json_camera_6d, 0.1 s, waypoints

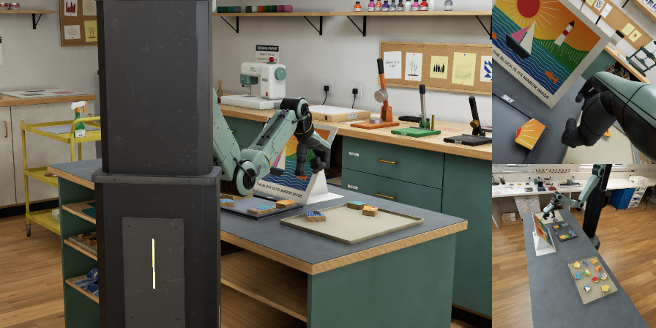R 204 38 2305, -4 97 23, 67 -14 72, 26, tips 22 25 128, 22 88 130, 8 52 90, -13 48 80. Base. Camera 599, 0 -98 -20
{"arm": {"position": [0.204, 0.038, 2.305], "rotation": [-0.737, -0.178, 0.652, 0.675, -0.143, 0.724], "gripper": 0.026, "thumb": [0.022, 0.025, 0.128], "index": [0.022, 0.088, 0.130], "middle": [0.008, 0.052, 0.090], "ring": [-0.013, 0.048, 0.080]}, "base": [0.000, 0.000, 0.000]}

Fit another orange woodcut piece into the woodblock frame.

{"arm": {"position": [0.280, 0.050, 2.273], "rotation": [-0.333, -0.199, 0.922, 0.943, -0.064, 0.327], "gripper": 0.026, "thumb": [0.022, 0.024, 0.128], "index": [0.022, 0.087, 0.130], "middle": [0.008, 0.052, 0.089], "ring": [-0.013, 0.048, 0.080]}, "base": [0.000, 0.000, 0.000]}
